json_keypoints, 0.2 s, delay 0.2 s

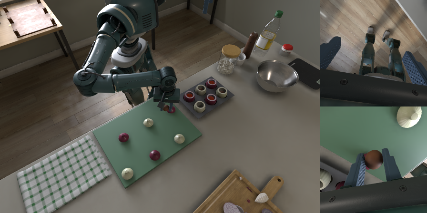R 369 -388 1002, -1 0 -100, -94 -33 1, 30. L 380 163 1231, 0 0 -100, 0 -100 0, 110. Base. Camera 556 -894 1748, -23 54 -81, 92 39 0
{"right": {"points": [369.9, -387.7, 1122.2, 392.3, -379.5, 1002.0, 345.1, -395.9, 1002.5]}, "left": {"points": [380.1, 162.8, 1350.5, 380.2, 98.0, 1230.5, 380.2, 228.0, 1230.6]}, "base": [0.0, 0.0, 0.000]}

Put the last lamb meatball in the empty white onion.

{"right": {"points": [451.2, -319.0, 1121.1, 475.1, -312.3, 1001.1, 427.2, -326.2, 1001.1]}, "left": {"points": [380.5, 163.0, 1350.2, 380.5, 98.1, 1230.2, 380.5, 228.1, 1230.3]}, "base": [0.1, 0.2, 0.000]}
